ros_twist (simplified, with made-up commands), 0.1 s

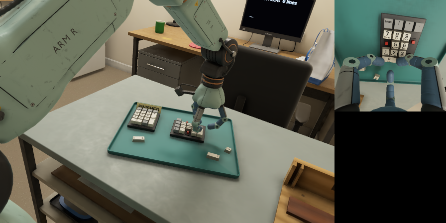R -160 -589 44, -2 1 -100, -12 -99 -1, 29, tips 0 -23 133, 19 12 133, -19 11 132. Base. Camera -318 62 468, 35 -79 -50, -88 -46 12

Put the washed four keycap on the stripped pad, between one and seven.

twist: {linear: {x: -0.229, y: 0.034, z: -0.044}, angular: {x: 0.00, y: -0.05, z: 1.68}}
gripper: {position: 0.029}
thumb: {thumb_x: 0.000, thumb_y: 0.000, thumb_z: 0.000}
index: {index_x: 0.000, index_y: 0.000, index_z: 0.000}
middle: {middle_x: 0.000, middle_y: 0.000, middle_z: 0.000}
cmd_vel: {linear: {x: 0.000, y: 0.000}, angular: {z: 0.00}}
